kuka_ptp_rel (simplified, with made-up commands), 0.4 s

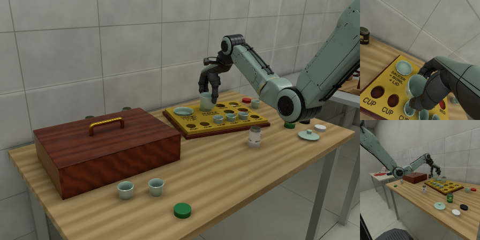R joints 16 24 92 -5 -78 6, 706 -173 138, 1 -1 -100, 92 -39 1, 67, tips 20 11 149, 31 97 150, 8 97 150, -14 52 68. Torso joints 697. Base. Camera -96 771 555, 66 -64 -40, -69 -72 3

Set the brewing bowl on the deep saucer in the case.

PTP_REL {A1 -3.85, A2 10.85, A3 -20.71, A4 -2.80, A5 9.43, A6 4.87}
GRIP(52.2)
